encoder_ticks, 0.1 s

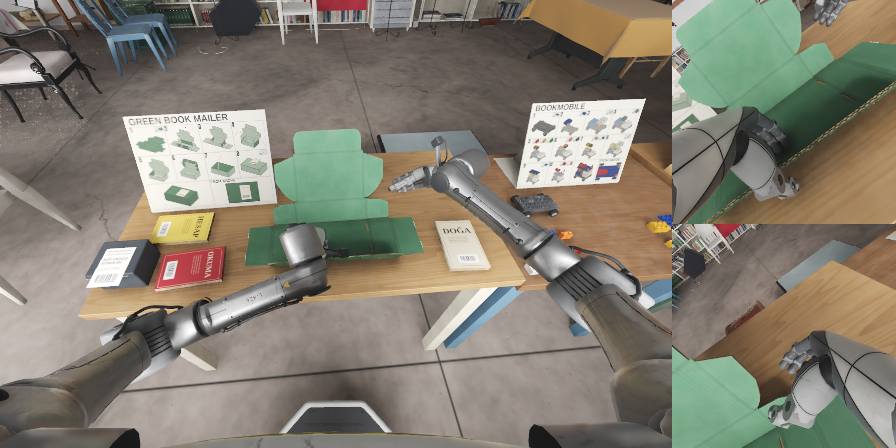R joints 37 39 -36 86 55 -54 93, 757 -190 112, 9 83 -54, 76 -41 -50, 59, tips 13 15 134, 25 89 136, 6 90 135, -11 92 131. L joints 28 23 -59 109 6 -86 71, 545 37 21, -6 -6 -100, -100 1 6, 48, tips 13 -19 135, 25 -83 135, 7 -82 135, -12 -83 131. Torso joints 787. Base. Head 0 50. Camera 129 -2 681, 64 0 -77, -1 -100 0
2471,2493,1640,3031,2677,1439,3101,59,13,15,134,25,89,136,6,90,135,-11,92,131,2364,2312,1378,3293,2112,1074,2852,48,13,-19,135,25,-83,135,7,-82,135,-12,-83,131,787,0,0,2048,2043,2620

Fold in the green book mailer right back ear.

2483,2501,1613,3022,2676,1461,3009,64,12,11,134,25,91,136,6,91,135,-11,92,131,2362,2311,1380,3280,2128,1086,2848,57,13,-19,135,25,-83,135,8,-101,139,-12,-83,131,786,0,0,2048,2042,2620
